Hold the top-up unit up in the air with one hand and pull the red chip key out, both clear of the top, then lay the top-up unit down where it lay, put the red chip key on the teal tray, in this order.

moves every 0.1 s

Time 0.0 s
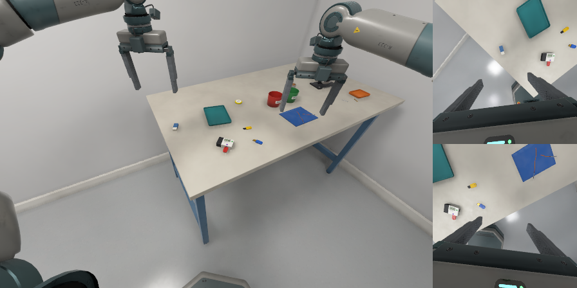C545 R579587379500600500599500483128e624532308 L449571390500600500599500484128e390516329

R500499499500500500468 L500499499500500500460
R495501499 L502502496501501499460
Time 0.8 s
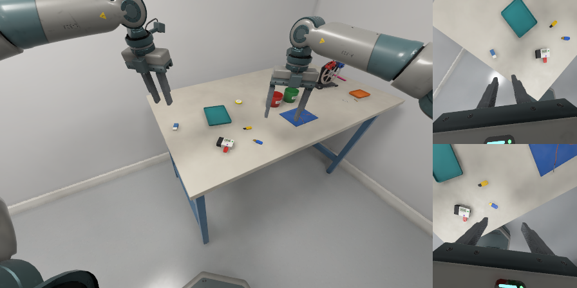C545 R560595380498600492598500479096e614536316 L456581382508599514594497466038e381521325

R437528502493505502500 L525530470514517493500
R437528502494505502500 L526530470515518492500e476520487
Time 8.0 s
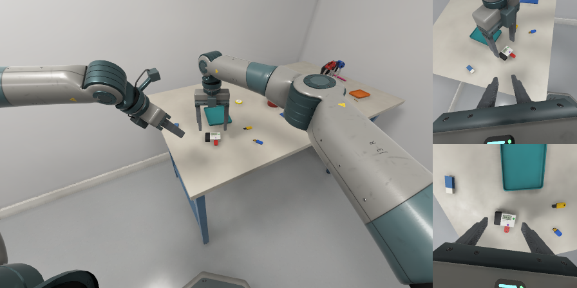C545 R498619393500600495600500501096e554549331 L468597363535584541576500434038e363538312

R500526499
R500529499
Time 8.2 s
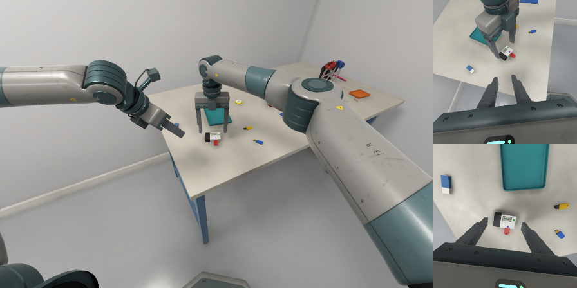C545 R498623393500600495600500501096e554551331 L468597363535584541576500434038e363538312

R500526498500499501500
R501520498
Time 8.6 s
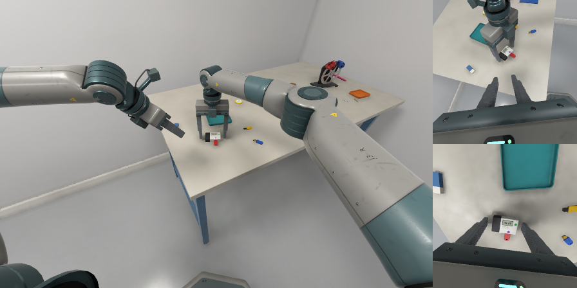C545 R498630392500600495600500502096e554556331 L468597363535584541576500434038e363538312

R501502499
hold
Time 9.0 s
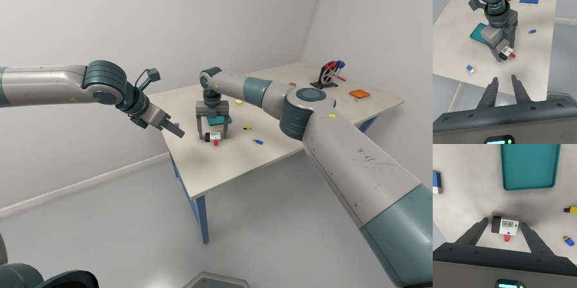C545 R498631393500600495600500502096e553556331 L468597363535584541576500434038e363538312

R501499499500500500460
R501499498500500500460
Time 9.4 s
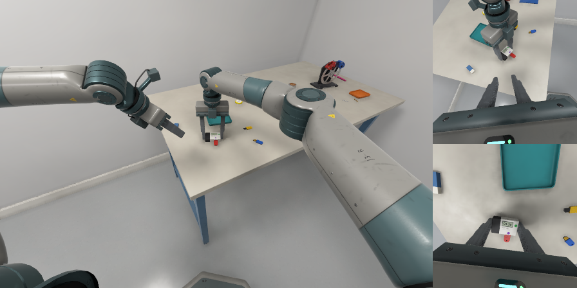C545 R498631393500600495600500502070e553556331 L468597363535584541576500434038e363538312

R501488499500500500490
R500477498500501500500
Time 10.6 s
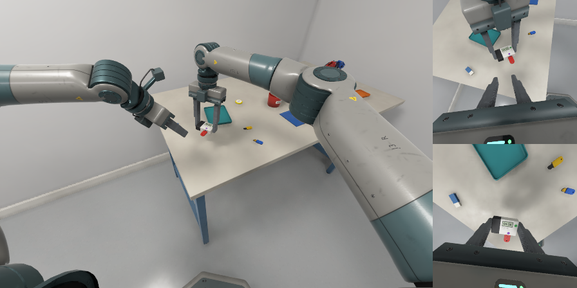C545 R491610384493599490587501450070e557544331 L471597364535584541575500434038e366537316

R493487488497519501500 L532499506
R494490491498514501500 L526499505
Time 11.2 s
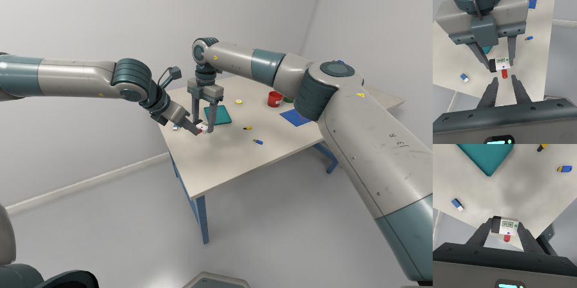C545 R488606381490599489576500435070e558542331 L480597367535584541576500434038e374534323

hold
R501499499 L505504503
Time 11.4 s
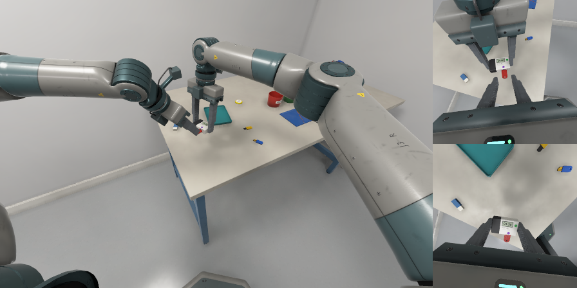C545 R488606381490599489576500435070e558542331 L480597367535584541576500434038e374534323

L508508507
L511512511
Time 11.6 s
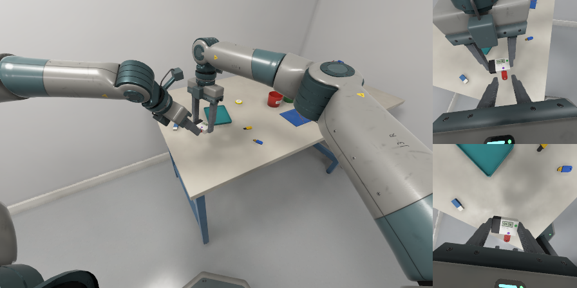C545 R488606381490599489576500435070e559542331 L482599368535584541575500434038e375535324

L511512511500500499500
L510510509
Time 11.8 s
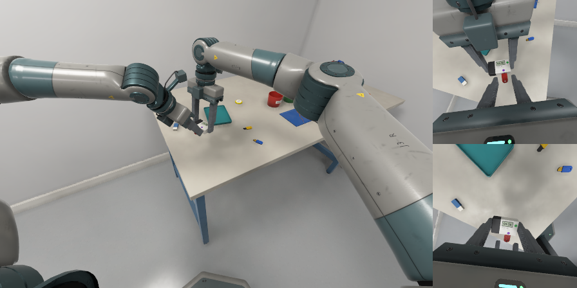C545 R488606381490599489576500435070e558542331 L483601370536584540575500434038e376536326

L508507506
R501498498500501500500 L505504503
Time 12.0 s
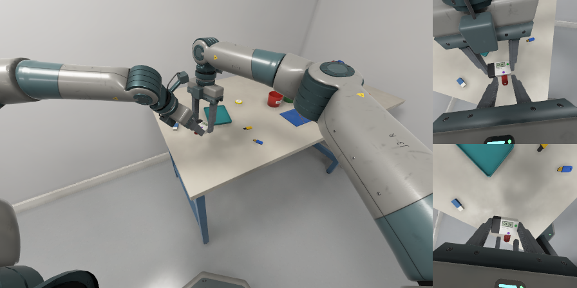C545 R488606381490599489576500435070e558542331 L485602371536584540575499434038e378537327

L503502501501500500500
hold
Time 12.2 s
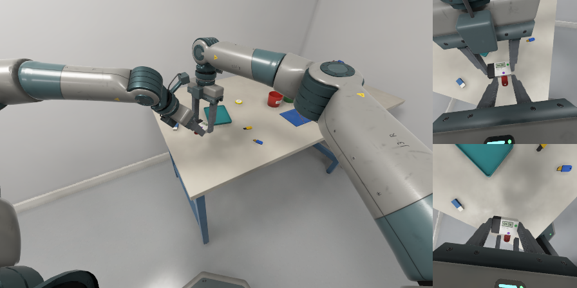C545 R488606381490599489575500434070e558542331 L485603372536584541575499434038e378537327

hold
hold
L501499499500500500462
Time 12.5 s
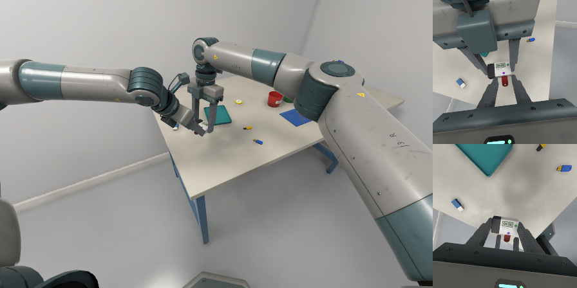C545 R488606381490599489575500434070e559542331 L485603372536584541575500434038e378537327

hold
hold
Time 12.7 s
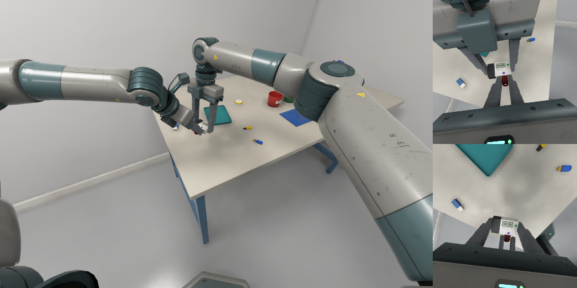C545 R489606381490599489575500434070e559542331 L485603372536584541575500434017e378537327

hold
L500499498
L498498495
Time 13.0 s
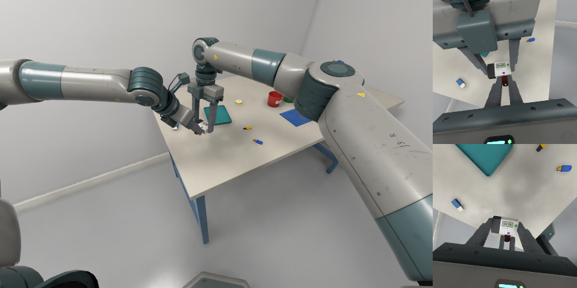C545 R489606381490599489575500434070e559542331 L485603372536584541575499434017e378537327

L495498492
R501499499 L491497488
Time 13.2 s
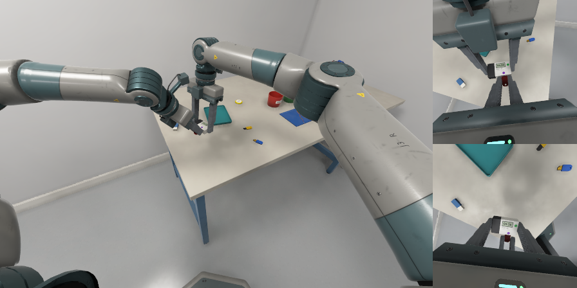C545 R488606380490599489575500434070e558542331 L484603371536584541575500434017e377538327

L488497484
L486497482
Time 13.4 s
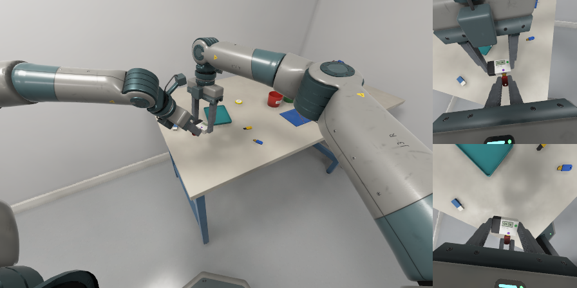C545 R488606380490599489575500434070e558542331 L482602369536584541575500434017e375538325

L487497482e485497487
L490498487e491499491
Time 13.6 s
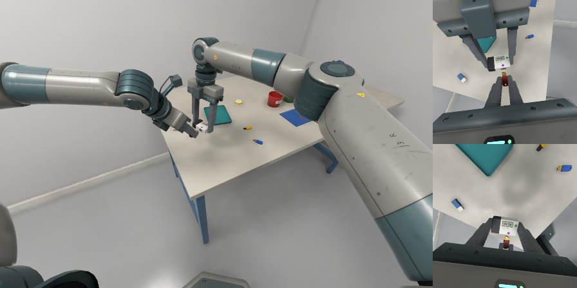C545 R488606381490599489575500434070e559542331 L480602366536584541576500434017e373538323

L495498491e495499495
hold
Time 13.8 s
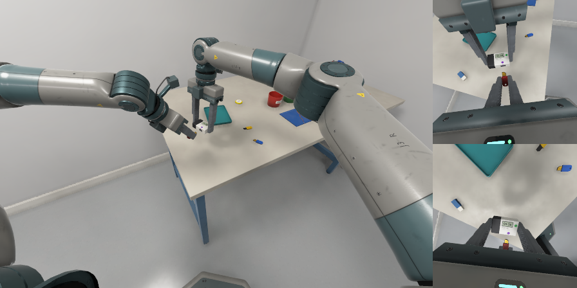C545 R489606381490599489575500434070e559542331 L479602365536584541575500434017e372537322

hold
L501499499
hold
R504501499500498500500
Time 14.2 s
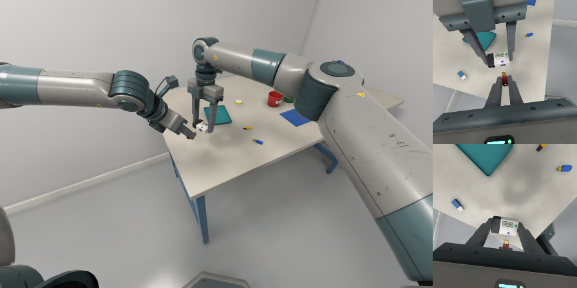C545 R488606381490599489575500434070e558542331 L479602365536584541575499434017e371537322

R511505500501495499500
R523513501502490499500
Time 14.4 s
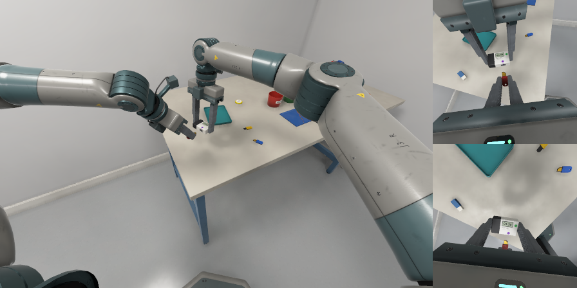C545 R489607381491599489576500436070e559543331 L479602365536584541575499434017e372537322

R536520502504484498500
R545526502505480498500
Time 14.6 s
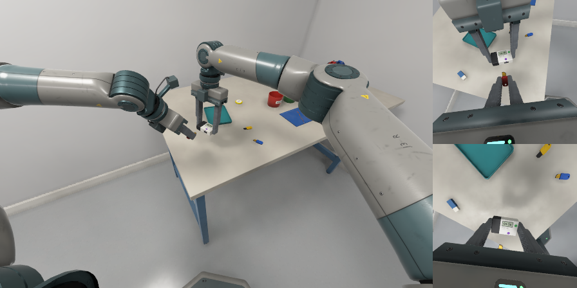C545 R494609381492599490581500441070e563544331 L479602365536584541575499434017e372537322

R548529502505479497500
R544531502504480497500
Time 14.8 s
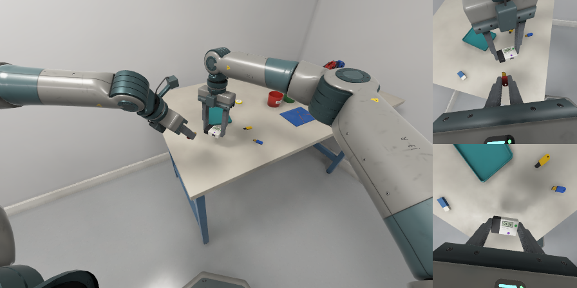C545 R502614382495600493587501451070e570546331 L479602365536584541575499434017e371537322

R537532502503483498500
R527533501502488498500
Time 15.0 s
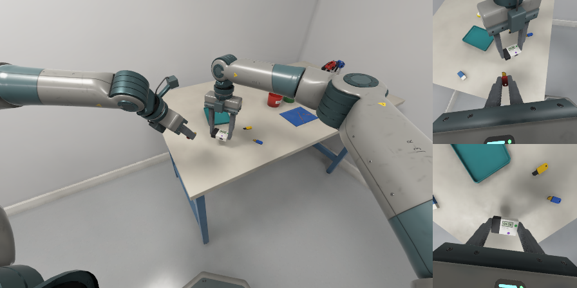C545 R508619382497600494592501461070e574549330 L479602365536584541575499434017e371537322

R518531500502493499500
R509526500
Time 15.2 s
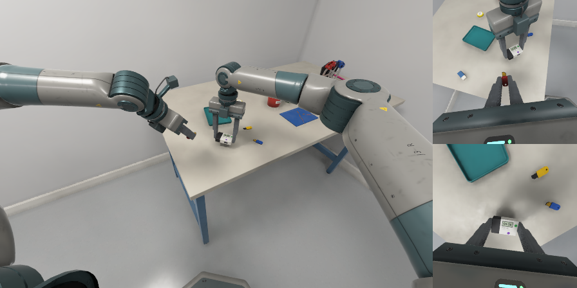C545 R511625383498600495594500466070e577551330 L479602365536584541575499434017e371537321

R504519499
R501512499 L499500503
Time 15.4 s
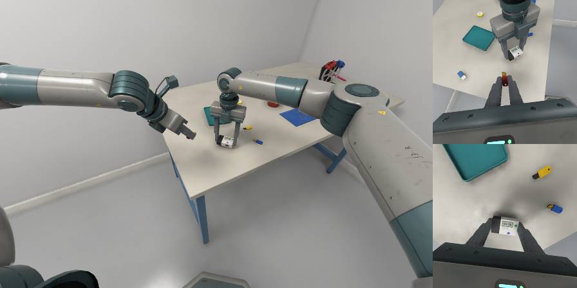C545 R512629383498600495594500467070e578554330 L479602365536584541575499434017e371537321

R500507499 L496502511
R500503499500500500526 L492505524501499499500
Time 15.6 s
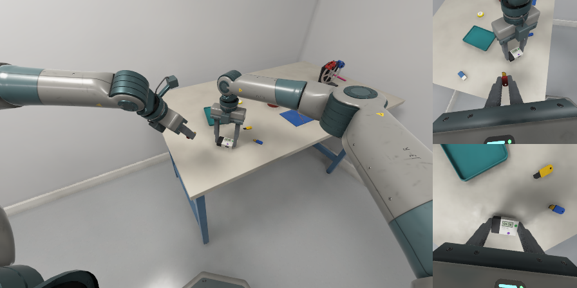C545 R512630383498600496594500467070e578555330 L478602366536584541575500434017e371538321

L488508539502498499500
R501500499 L487511551503497499500
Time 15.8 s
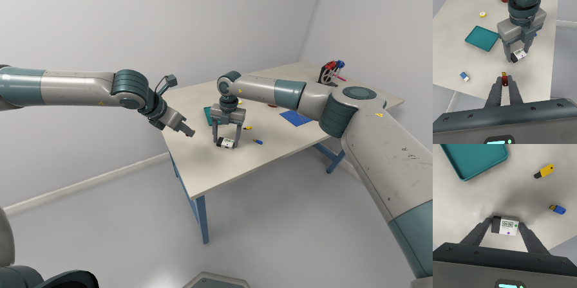C545 R512631383498600495594500467096e578555330 L476603371536583541576499435017e370539321

L490513559503497499500e507509508
R501495499 L497513564503497498500
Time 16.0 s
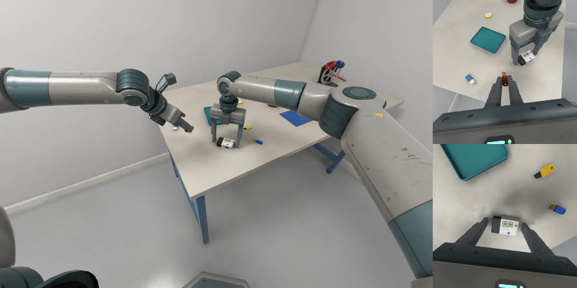C545 R512631383498600495594500467096e578555330 L475606380536583543577500436017e371541322

R501485498e498491500 L505513565
R502470497e500482500 L513513564503498499500
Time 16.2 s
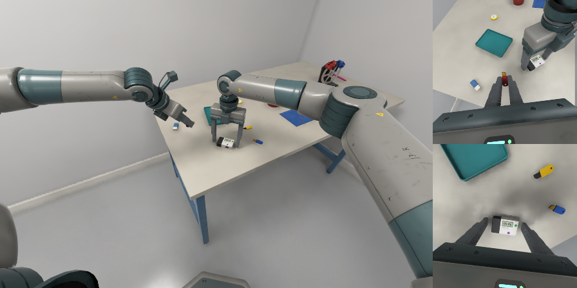C545 R512630383498600495594500467096e578554330 L475608391537582544578499437017e374542324

R504454496e502472499 L521512562503498499500
R508445492 L529512559503497499500
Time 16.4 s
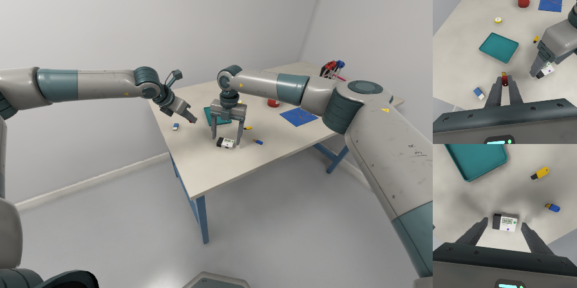C545 R512624382498600496594500467096e579550330 L477611401537581545578499437017e379543329

R513442488 L536511556
R515449485 L540510553503498499500
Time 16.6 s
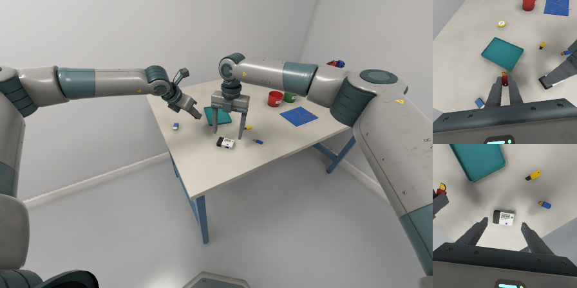C545 R514614381498600496594500467096e581544329 L482612411537581546579500439017e386544334

R514460486 L543510552503498499500
R510474490 L543509550
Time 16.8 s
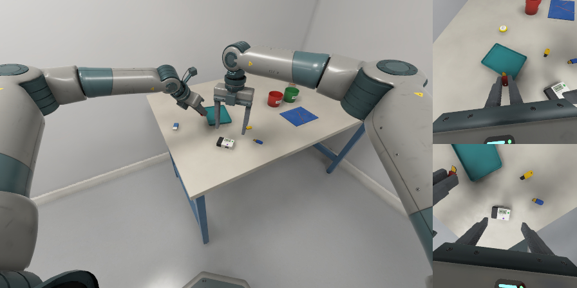C545 R516607379498600496594501467096e584540328 L488614419537580547579500439017e394546339

R506486494 L542509547502498499500
L536508540502499499500
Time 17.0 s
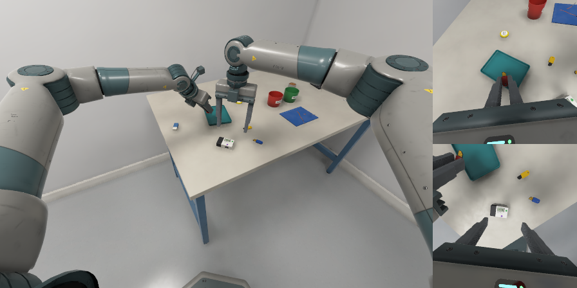C545 R517604378498600496594500467096e585538327 L495616427536580548580500440017e403548343

L528505530502499499500
L519502519502499499500
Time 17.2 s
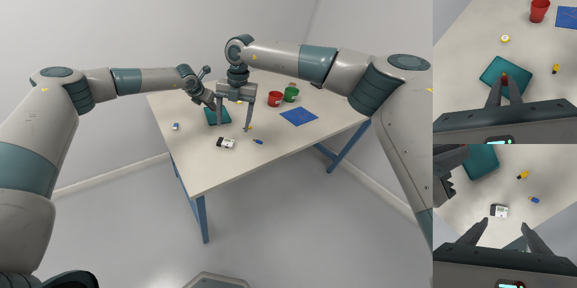C545 R517604378498600496594500467096e585538327 L500618433536579549580500440017e410550346

L511500509
Le510499503
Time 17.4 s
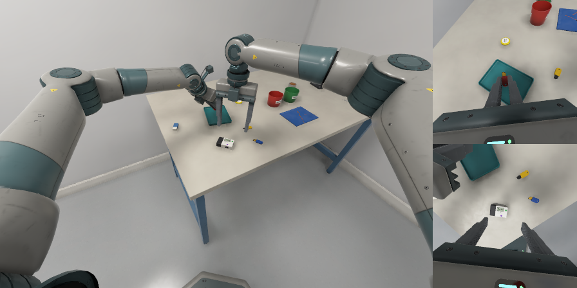C545 R517604378498600495594500467096e585538327 L502618435537579550580500440017e413551347

L502499500
hold
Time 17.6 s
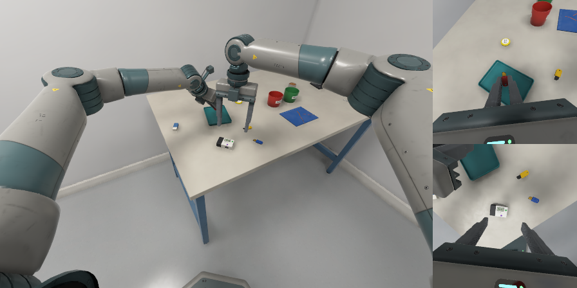C545 R518604378498600495594500467096e585538327 L502618436537578550581500441017e414550347

hold
L501507499
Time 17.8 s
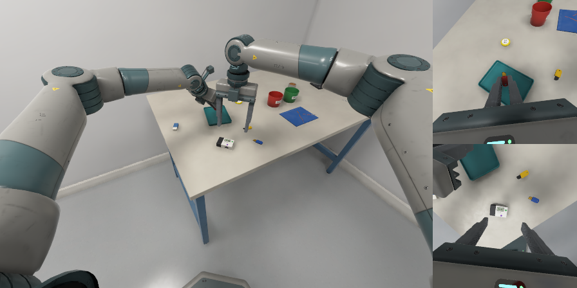C545 R518604378498600495594500467096e585538327 L502618436537578550581500441017e414550347

L500516499
L500523499
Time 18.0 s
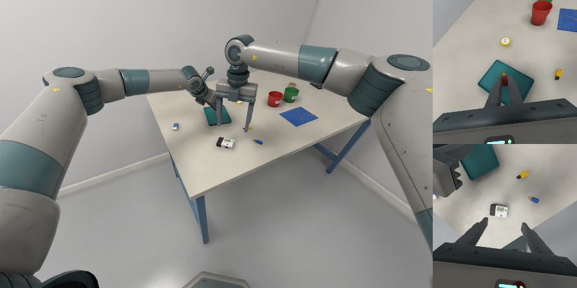C545 R518604378498600495594500467096e585538327 L502620436537578550581500441017e414551347

L500524499
L500521498
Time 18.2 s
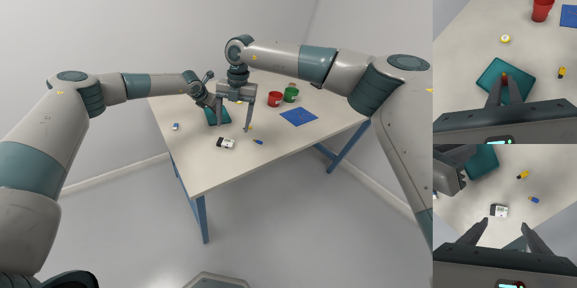C545 R518604378498600495594500467096e585538327 L502624436537578550581500441017e414553347

L500515498
L500508499
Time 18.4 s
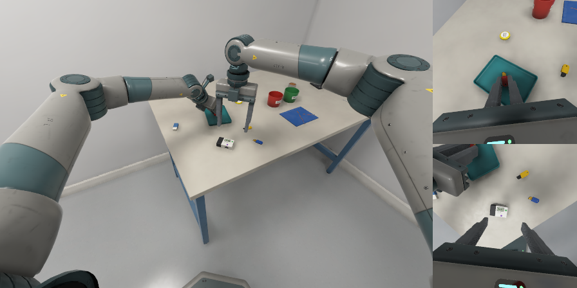C545 R517604378498600495594500467096e585538327 L502627436537578550580500441017e415555347

hold
L501501499
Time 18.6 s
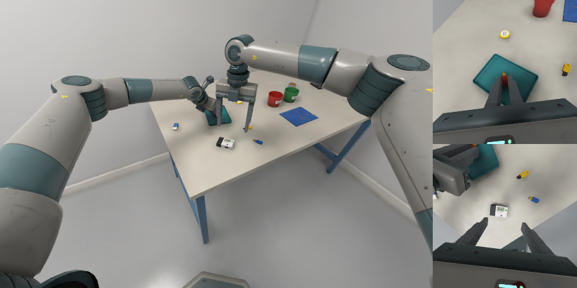C545 R517604378498600495594500467096e585538327 L502629436537578550581500441017e415556347

hold
hold
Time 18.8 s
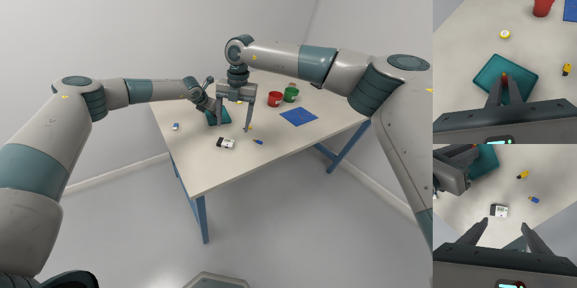C545 R517604378498600495594500467096e585538327 L502629436537578550581500441017e415556347

hold
L500499498500500500521
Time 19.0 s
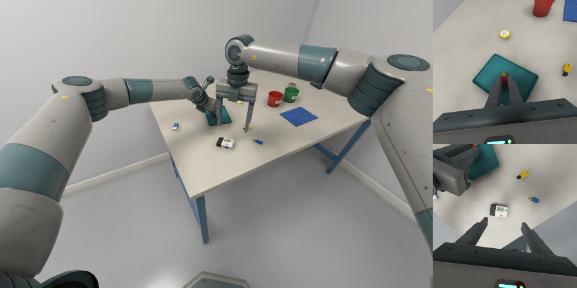C545 R517604378498600495594500467096e585538327 L502629436537578550581500441017e415556347

hold
hold
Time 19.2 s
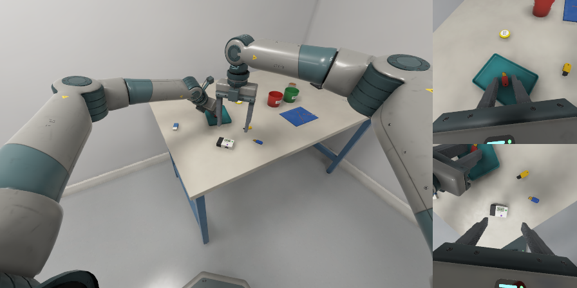C545 R518604378498600495594500467096e585538327 L502629436537578550581500441038e415556347

hold
L501494499
L501486499
